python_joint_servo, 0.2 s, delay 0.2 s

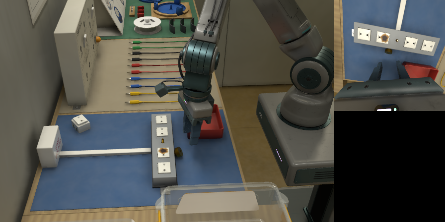R joints 35 37 81 120 -48 59 -124, 441 179 67, 8 0 -100, 23 -97 2, 40. Torso joints 436. Base. Camera 552 948 718, -5 -80 -60, -100 7 -1
arm.servo_j([0.620, 0.650, 1.407, 2.088, -0.832, 1.038, -2.167])
arm.gripper.move(0.040)
torso.move(0.436)
base.move(0.000, 0.000, 0.000)

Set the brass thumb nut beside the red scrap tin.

arm.servo_j([0.443, 0.376, 1.175, 2.322, -1.257, 0.678, -1.485])
